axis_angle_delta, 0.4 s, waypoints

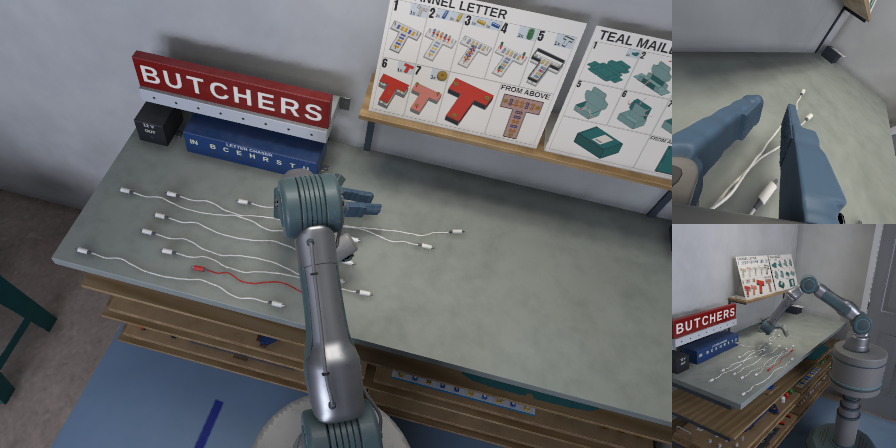R 670 -35 96, 36 -86 -36, -88 -44 18, 27. Base. Camera -201 45 1255, 57 1 -82, 12 -99 7

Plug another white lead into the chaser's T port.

position: -2.8 -9.5 -1.9; rotation: -0.02 0.01 -1.00 24.1; gripper: 3.1
